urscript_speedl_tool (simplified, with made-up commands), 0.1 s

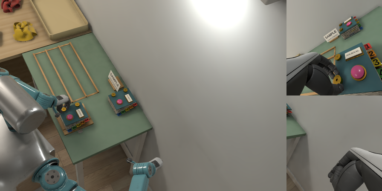R 229 1492 581, 0 100 0, 77 -1 64, 0, tips 21 44 80, 18 48 125, 6 43 74. L -252 1577 948, 0 100 -1, -55 0 -83, 23, tips 16 -28 124, 24 -66 125, 6 -66 125. Base. Camera 1665, 10 82 56, 99 -12 0

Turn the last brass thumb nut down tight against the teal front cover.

right: speedl(in_tool([0.000, 0.000, 0.000, 0.00, 0.00, 0.00]), a=5)
right: rq_move(255)
right: set_thumb([0.000, 0.000, 0.000])
right: set_index([0.000, 0.000, 0.000])
right: set_middle([0.000, 0.000, 0.000])
left: speedl(in_tool([0.000, 0.000, 0.000, 0.00, 0.00, 0.00]), a=5)
left: rq_move(204)
left: set_thumb([0.001, -0.011, -0.008])
left: set_index([0.001, 0.015, 0.001])
left: set_middle([0.000, 0.024, 0.001])
set_base([0.000, 0.000, 0.00])
